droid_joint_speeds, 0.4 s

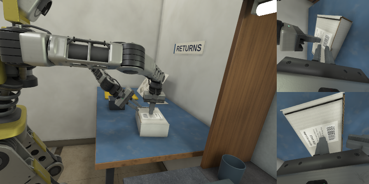R joints 91 31 -111 62 -73 64 -33, 583 -206 876, 8 15 -98, -87 49 0, 0. L joints 84 -4 -112 83 24 -53 3, 517 -170 898, 71 -41 -57, -50 28 -82, 13. Torso joints 410. Base. Camera 69 -725 1174, 60 76 -25, 80 -59 10

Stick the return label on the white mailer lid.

[0.01, 0.09, -0.05, 0.32, -0.11, -0.11, 0.24, 1.00, 0.05, 0.18, 0.00, 0.18, -0.03, 0.00, 0.00, 0.88, 0.001, 0.000, 0.000, 0.000]
